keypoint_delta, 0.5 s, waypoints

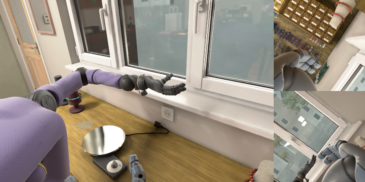R -73 242 200, -29 -9 95, 96 4 29, 83, tips 17 -11 104, 26 92 107, 7 92 107. L 132 281 649, 95 -24 22, -25 -11 96, 83, tips 17 11 104, 26 -92 107, 7 -92 107. Camera 697, -4 43 90, 100 8 0

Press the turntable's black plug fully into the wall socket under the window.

R501501500500499500500500500 L521603536404650574486627616
